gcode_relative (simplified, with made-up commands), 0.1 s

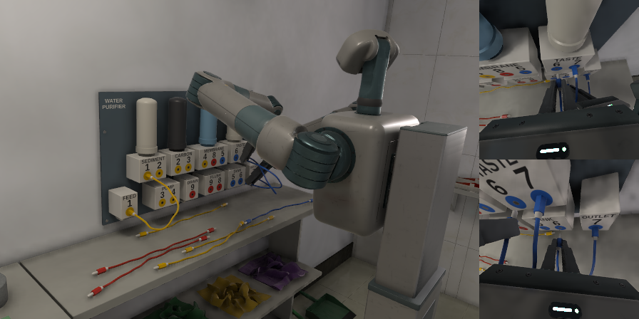R 610 -222 110, 51 34 -79, -1 -91 -41, 13. L 612 -178 221, 50 -10 -86, -1 -99 11, 14. Camera -341 969 590, 63 -74 -25, -75 -66 6

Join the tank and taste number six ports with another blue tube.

T1 G91 G1 X3.6 Y0.8 Z-0.3 A0.1 B-1.8 C0.3 S0.0
T2 G91 G1 X3.0 Y-0.1 Z-0.2 A0.0 B-1.5 C0.2 S0.5
